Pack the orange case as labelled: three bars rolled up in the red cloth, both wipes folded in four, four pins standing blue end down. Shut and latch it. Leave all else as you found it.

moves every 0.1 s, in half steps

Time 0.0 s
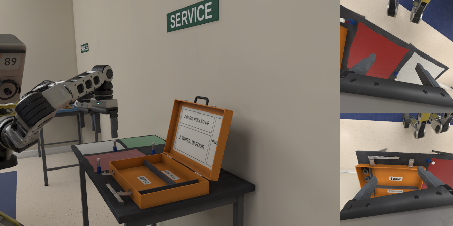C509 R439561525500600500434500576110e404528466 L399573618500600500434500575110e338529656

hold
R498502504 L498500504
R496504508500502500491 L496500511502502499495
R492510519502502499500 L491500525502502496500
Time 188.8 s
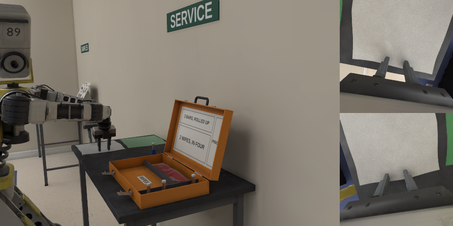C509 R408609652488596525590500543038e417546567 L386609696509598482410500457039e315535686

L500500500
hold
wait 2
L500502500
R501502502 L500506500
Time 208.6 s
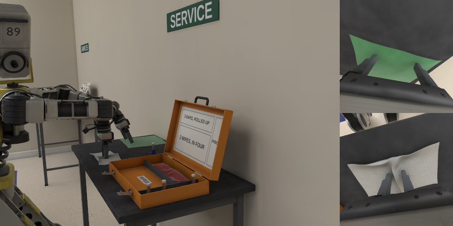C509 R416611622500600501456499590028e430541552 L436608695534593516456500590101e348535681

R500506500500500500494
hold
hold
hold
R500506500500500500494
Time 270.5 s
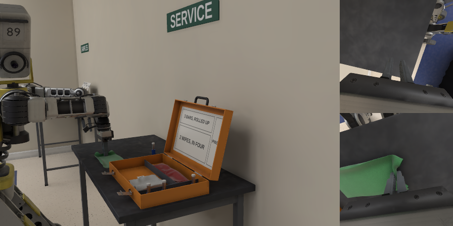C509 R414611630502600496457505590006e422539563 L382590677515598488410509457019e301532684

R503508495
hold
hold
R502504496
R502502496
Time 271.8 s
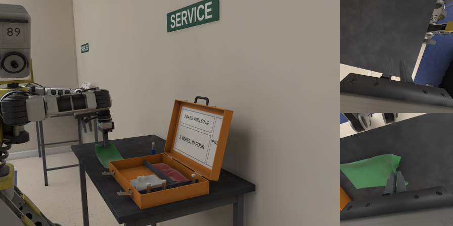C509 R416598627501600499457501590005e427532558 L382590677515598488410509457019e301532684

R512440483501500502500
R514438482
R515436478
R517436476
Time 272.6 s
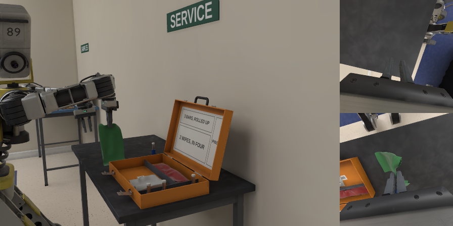C509 R425570617500600500457500590005e433518546 L382590677515598488410509457019e301532684

R537442463
R539450459
R539462456
R538472455
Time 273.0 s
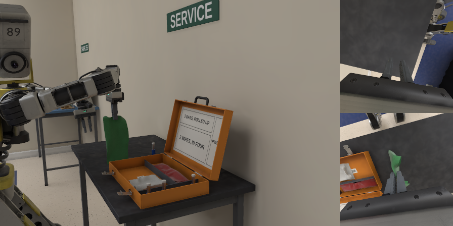C509 R433560608500600500457500590005e435514537 L382590677515598488410509457019e301532684

R535482457
R528490465
R520496477
R512498486
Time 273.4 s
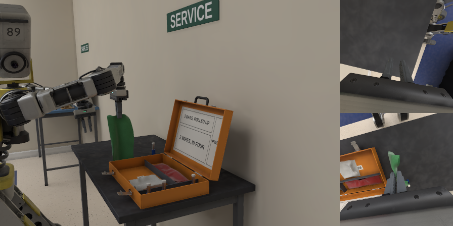C509 R439558601500600500457500590005e438513530 L382590677515598488410509457019e301532684

R505500493
hold
hold
hold
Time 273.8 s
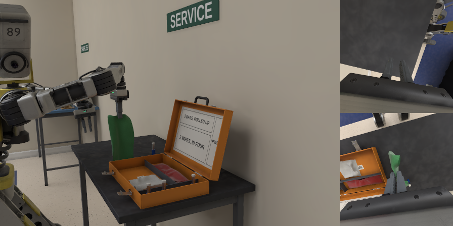C509 R439558601500600500457500590005e438513529 L382590677515598488410509457019e301532684

hold
hold
hold
hold
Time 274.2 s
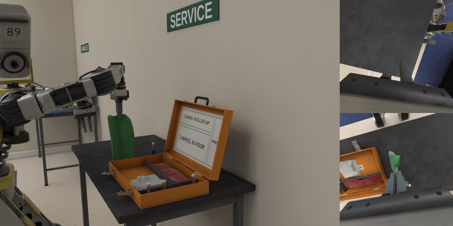C509 R439558601500600500457500590005e438513529 L382590677515598488410509457019e301532684

hold
hold
hold
hold
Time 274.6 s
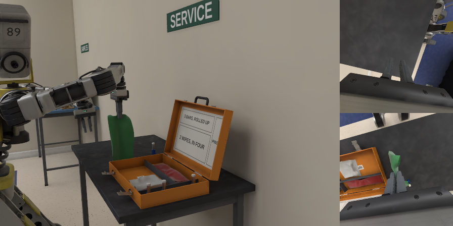C509 R439558601500600500457500590005e438513529 L382590677515598488410509457019e301532684

hold
hold
hold
hold
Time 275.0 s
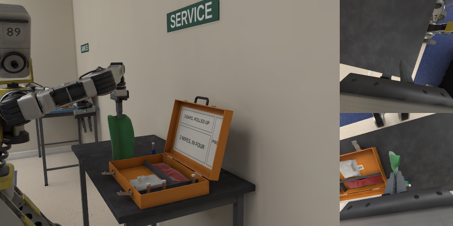C509 R439558601500600500457500590005e438513529 L382590677515598488410509457019e301532684

hold
hold
hold
hold
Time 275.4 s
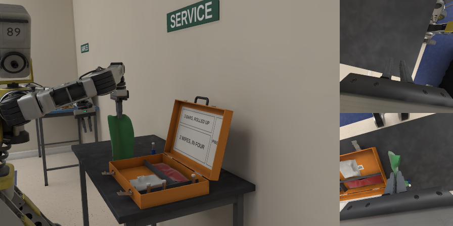C509 R439558601500600500457500590005e438513529 L382590677515598488410509457019e301532684

hold
hold
hold
hold
hold
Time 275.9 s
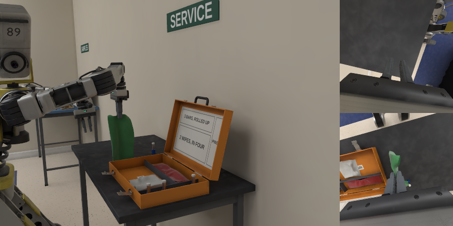C509 R439558601500600500457500590005e438513529 L382590677515598488410509457019e301532684

R503500495
R506502488
R510506477
R515508468
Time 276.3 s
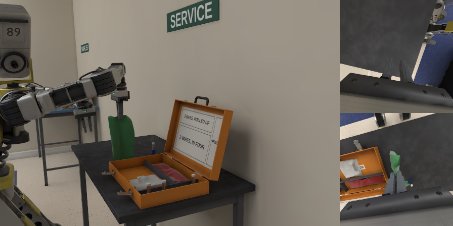C509 R441559597500600500457500590005e439514527 L382590677515598488410509457019e301532684

R522510454e508500455
R527512443
R528512439
R528514439
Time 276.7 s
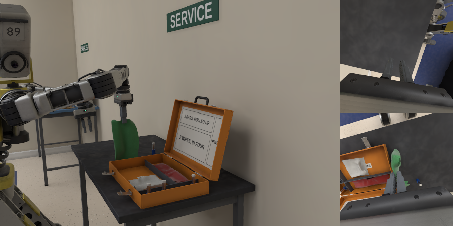C509 R447561585500600500457500590005e440515515 L382590677515598488410509457019e301532684

R527516438
R529518436
R528524439
R528528442498498501500
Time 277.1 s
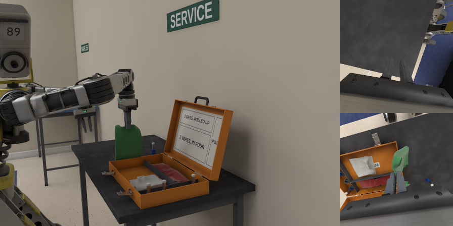C509 R453566572500600500456500590005e441518502 L382590677515598488410509457019e301532684

R528534445
R528536445
R525538445
R525538447
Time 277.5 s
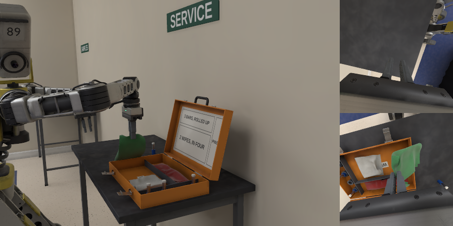C509 R459574560499600500456500590005e439523492 L382590677515598488410509457019e301532684

R525538447
R526538446e485512456
R526536449
R524530453
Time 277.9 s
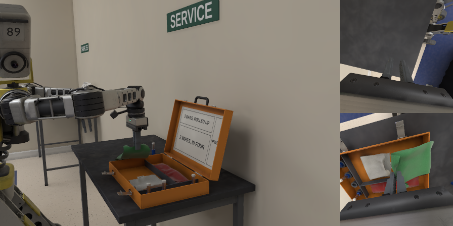C509 R464582549500600500456500590005e437526483 L382590677515598488410509457019e301532684

R521526455
R519524460
R517518466
R513514474
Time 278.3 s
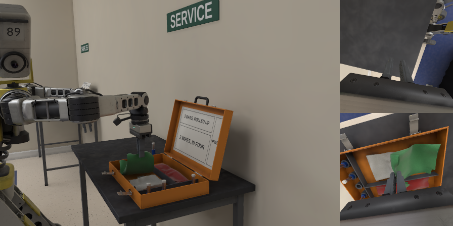C509 R468587541499600500456500590005e434529478 L382590677515598488410509457019e301532684

R508508484
R504504492
R502502496
hold
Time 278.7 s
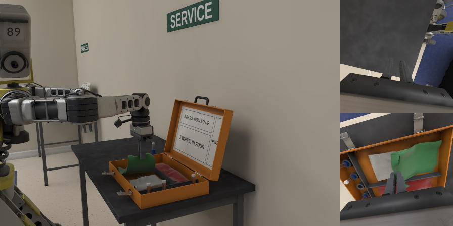C509 R469588539500600500456500590005e434530476 L382590677515598488410509457019e301532684

hold
hold
L503500495
L509500485
L519498472497502500500
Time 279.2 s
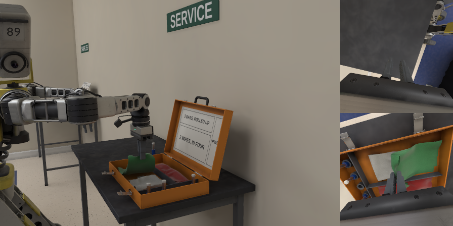C509 R469588539500600499456500590005e434530476 L383590675515598488410509457019e302532684

L527498460496502498496
L536496446496502498500e538486506
L543496432496504498497e552484507
L550494425495504497500e561484506
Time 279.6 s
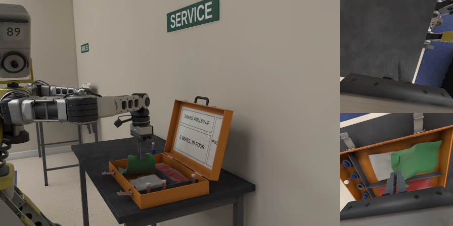C509 R469587539500600499456500590005e434530476 L392589663516597485409509459012e311530686

L554496419493504498500e565488505
L555494418493504498500e574486500
L555494418495504497496e577484495
L556494420493504495500
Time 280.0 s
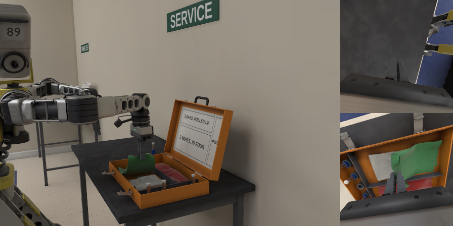C509 R469588539500600499456500590005e434530476 L404588645518596480408509461006e327526686

L555496421492504496500
L552496421493504498500
L554494419495504497495
L555496421493504495500
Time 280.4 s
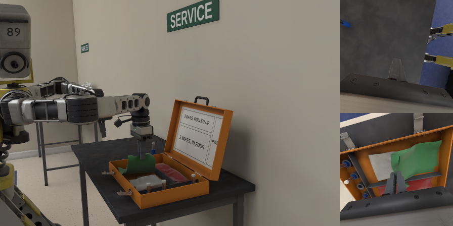C509 R469588539500600499456500590005e434530476 L416587628519595475407509464000e344525682

L555500421493504495500e574492467
L553504422496506495500e574492462
L554504424498506497500
L556506423496504495500
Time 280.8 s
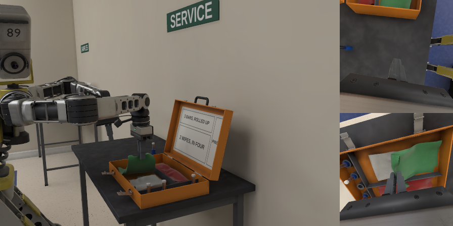C509 R469588539500600499456500590005e434530476 L428587611520594471406510467000e360524674

L556508423496504495500
L556510423498504494500
L556510423498504494500
L554508424496504495500
